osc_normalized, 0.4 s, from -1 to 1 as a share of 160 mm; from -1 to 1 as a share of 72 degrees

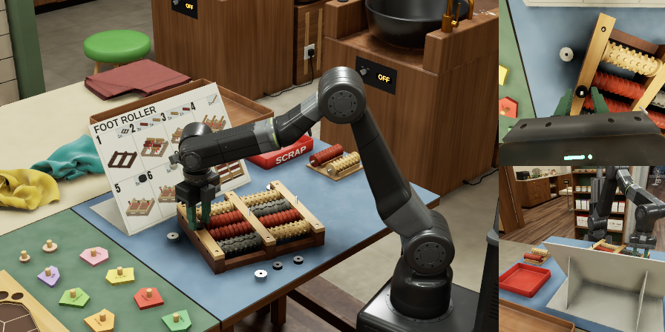R 560 239 75, 0 0 -100, -12 -99 0, 35. Base. Camera -529 1541 1168, 51 -71 -48, -81 -58 -1

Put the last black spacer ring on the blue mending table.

[0.000, 0.000, -0.019, 0.000, 0.000, 0.000, 0.79, 0.000, 0.000, 0.000]
